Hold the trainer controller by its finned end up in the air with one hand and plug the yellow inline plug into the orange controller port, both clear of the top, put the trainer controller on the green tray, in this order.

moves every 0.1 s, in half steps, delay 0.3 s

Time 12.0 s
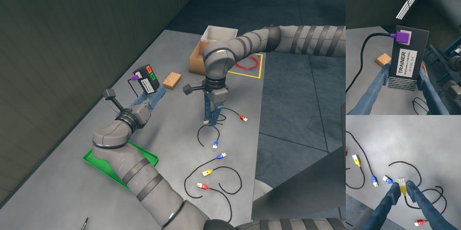C551 R532631348503598480472520594013e593583412 L480602363536518592584452476055e519607250

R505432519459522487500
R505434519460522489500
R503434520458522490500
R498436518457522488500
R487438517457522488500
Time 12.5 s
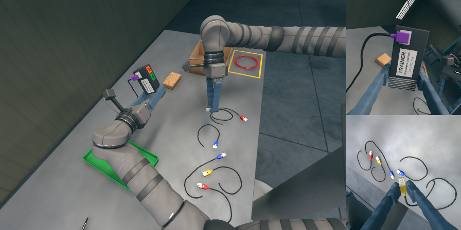C551 R534617352505587452490548587013e600586418 L480602363536517592584452476055e519607250

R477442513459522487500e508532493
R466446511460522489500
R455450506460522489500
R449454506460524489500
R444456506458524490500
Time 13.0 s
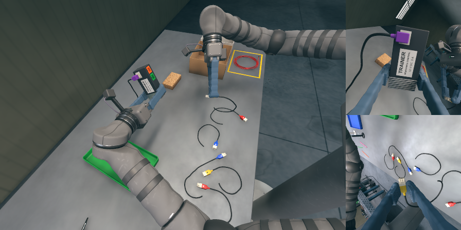C551 R532604355501569427508572569013e606592421 L481602363536518592584452476055e519607250

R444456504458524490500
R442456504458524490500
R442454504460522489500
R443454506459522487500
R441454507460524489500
